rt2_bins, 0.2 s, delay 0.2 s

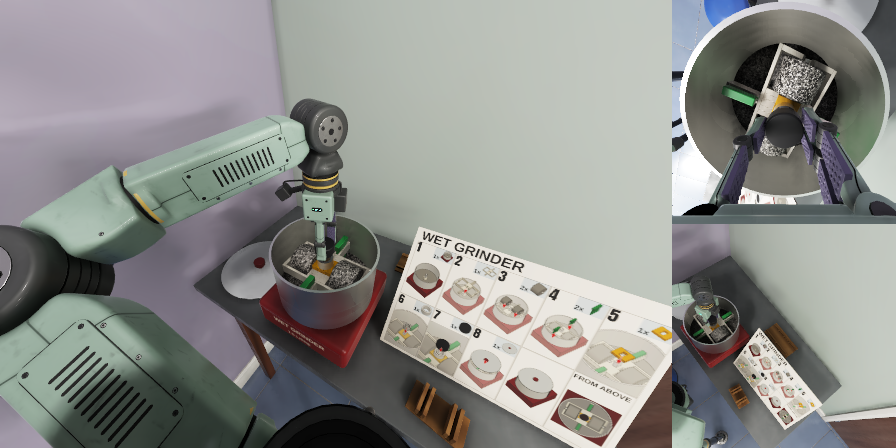R 601 30 241, 0 0 -100, 99 -13 0, 44. Base. Camera 242 1 581, 78 0 -62, 1 -100 0

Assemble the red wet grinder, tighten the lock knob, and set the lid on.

0 128 129 125 128 128 128 182 128 128 128
